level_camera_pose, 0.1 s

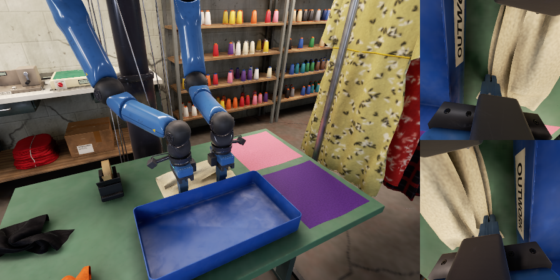R -95 535 602, 0 100 1, 42 0 -91, 2. L 36 535 663, 0 100 0, -42 0 91, 2. Base. Camera 548, 0 49 87, 100 1 0
R476634401500600501542500409002 L509634416500600500458500591002 B500500500

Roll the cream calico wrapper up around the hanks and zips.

R476632401501600499542499409003 L509633416500600499458501591003
